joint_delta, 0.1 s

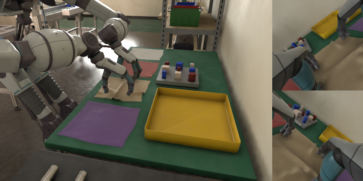R joints 74 65 -78 133 -155 67 -110, 552 -194 839, 2 0 -100, 99 14 2, 88, tips 21 6 154, 30 116 155, 6 112 155. L joints 73 38 -81 128 18 -87 78, 551 1 822, 2 -1 -100, -99 13 -2, 47, tips 21 -24 153, 30 -91 155, 6 -91 154. Torso joints 470. Base. Camera 840 -1034 1303, -20 86 -47, 97 23 0

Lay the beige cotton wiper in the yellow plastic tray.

R498504501501494495502483t500510500i500491500m500489500 L498501497499492503500501t499501500i500499500m500500500
